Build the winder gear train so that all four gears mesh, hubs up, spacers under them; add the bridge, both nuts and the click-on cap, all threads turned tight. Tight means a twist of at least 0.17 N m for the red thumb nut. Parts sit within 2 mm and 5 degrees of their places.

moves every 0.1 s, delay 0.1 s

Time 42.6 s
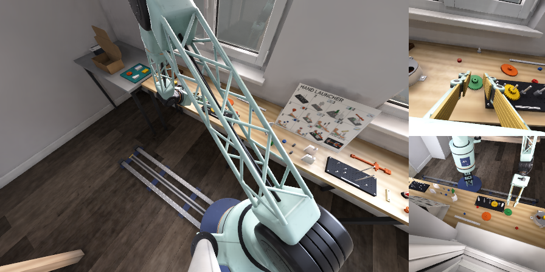C558 R494687454551555566580499440040e476531361

hold
hold
hold
hold
R500501500
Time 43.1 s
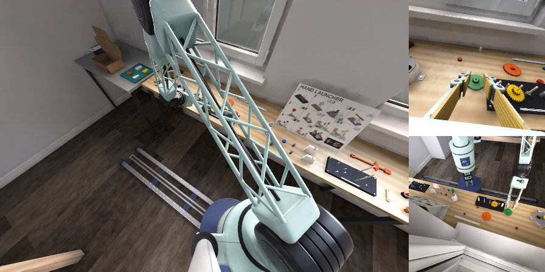C558 R495689455549555567581500441040e477532362

hold
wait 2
R503506504
R506513509
R509518512
R508516511
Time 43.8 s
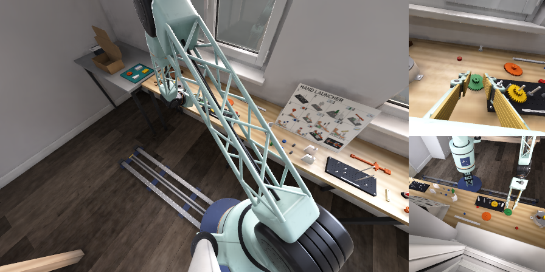C558 R497693457550556567580500441040e478537365

R506512508
R504509506
hold
hold
hold
